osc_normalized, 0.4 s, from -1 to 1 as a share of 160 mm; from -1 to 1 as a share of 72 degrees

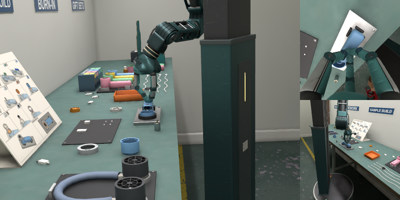R 146 118 65, 1 1 -100, -86 -51 -1, 0, tips 0 -6 153, 7 4 153, -7 4 153. Base. Camera -670 1327 379, 54 -81 -21, -84 -55 -5

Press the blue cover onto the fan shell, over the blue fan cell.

[-0.001, -0.005, -0.035, 0.000, 0.000, 0.000, 0.65, 0.000, 0.060, -0.050, -0.076, -0.039, -0.073, 0.076, -0.047, -0.076, 0.000, 0.000, 0.000]
